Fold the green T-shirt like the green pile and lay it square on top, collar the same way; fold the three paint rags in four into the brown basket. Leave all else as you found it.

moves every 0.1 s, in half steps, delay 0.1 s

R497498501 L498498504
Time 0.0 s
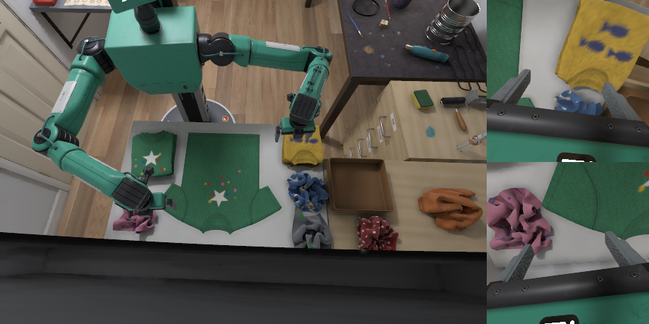C568 R423711291501600500600499506110e343673339 L547708358501600500600499506110e576688439

L497498503
L495498502 B500501500
L493498501 B500503501
L491498501 B500504501
L489498500 B500505501
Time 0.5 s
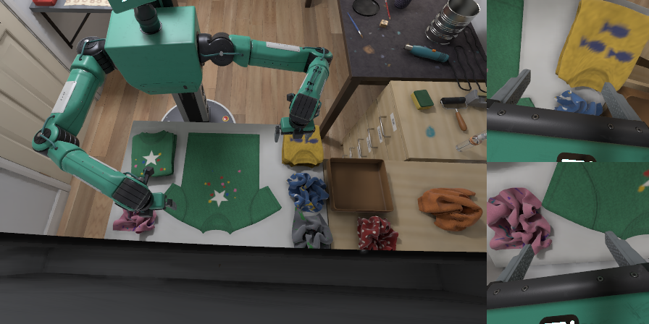C568 R423711291500600500600500506110e344673338 L547708358501600500600499507110e577689439

L483498499 B500506501
L481498499 B501507501
L478498500500502500500e497508481 B501508502
L477498499e498504484 B500509502
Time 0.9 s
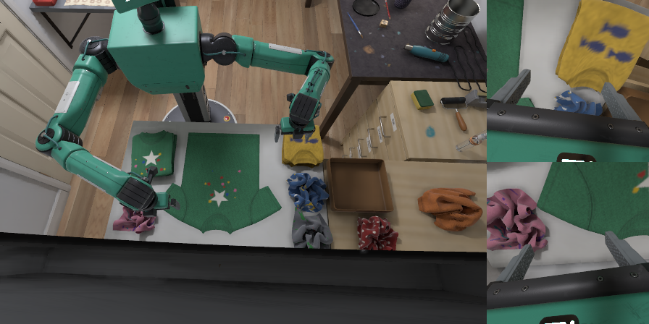C568 R426711291500600500600500506110e347673338 L547708358501600500600499507110e579692436

R498498504 L475498498e497504481 B500510502
L471496497e496504477 B501511502
L469498496500502500500e496504477 B501512503
L467498495e496506477 B500513503
